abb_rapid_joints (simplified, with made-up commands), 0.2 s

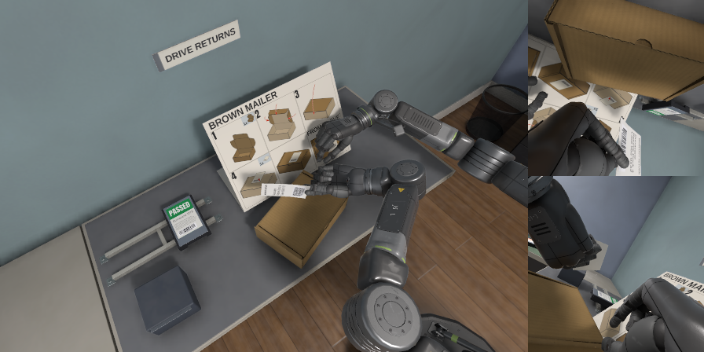R joints 79 31 -43 53 121 -65 -59, 686 -149 946, 16 63 -76, 38 67 64, 5, tips 15 32 124, 15 61 125, 6 43 74, -10 40 66, -22 39 60. L joints 110 -4 -99 76 34 -99 -37, 640 2 1016, 66 73 15, -55 34 76, 0, tips 7 -50 121, 19 -36 120, 6 -44 74, -10 -40 66, -21 -39 59. Torso joints 179. Base. Camera 435 330 1644, 41 -39 -82, -77 -64 -8
T_ROB_R: MoveAbsJ [78.8,30.8,-42.9,52.8,120.8,-65.1,-58.7], v10, fine, tool0;
T_ROB_R: g_MoveTo 5.0;
T_ROB_R: Set_thumb [15.1,32.2,124.1];
T_ROB_R: Set_index [15.5,60.9,125.4];
T_ROB_R: Set_middle [6.2,43.4,74.1];
T_ROB_R: Set_ring [-9.7,40.0,66.0];
T_ROB_R: Set_little [-21.7,39.2,59.6];
T_ROB_L: MoveAbsJ [110.4,-4.2,-98.5,75.9,33.8,-99.4,-37.4], v10, fine, tool0;
T_ROB_L: g_MoveTo 0.0;
T_ROB_L: Set_thumb [7.3,-49.9,120.6];
T_ROB_L: Set_index [19.3,-36.4,119.8];
T_ROB_L: Set_middle [6.2,-43.6,74.0];
T_ROB_L: Set_ring [-9.9,-40.3,65.6];
T_ROB_L: Set_little [-21.0,-39.3,59.2];
Set_torso [179.0];
Set_base [0.0,0.0,0.0];

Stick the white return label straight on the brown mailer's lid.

T_ROB_R: MoveAbsJ [78.8,30.8,-42.9,52.8,120.8,-65.1,-58.6], v10, fine, tool0;
T_ROB_R: g_MoveTo 5.3;
T_ROB_R: Set_thumb [14.8,32.5,124.1];
T_ROB_R: Set_index [15.7,61.6,125.6];
T_ROB_R: Set_middle [6.1,43.3,74.1];
T_ROB_R: Set_ring [-10.5,40.0,65.8];
T_ROB_R: Set_little [-21.2,39.2,60.4];
T_ROB_L: MoveAbsJ [109.5,-5.2,-97.0,73.9,36.4,-101.4,-56.5], v40, fine, tool0;
T_ROB_L: Set_thumb [14.7,-41.2,123.9];
T_ROB_L: Set_index [16.4,-50.1,125.3];
T_ROB_L: Set_middle [6.0,-43.3,73.8];
T_ROB_L: Set_ring [-9.9,-40.4,65.5];
T_ROB_L: Set_little [-20.7,-39.4,59.3];
Set_base [0.2,-0.1,0.0];
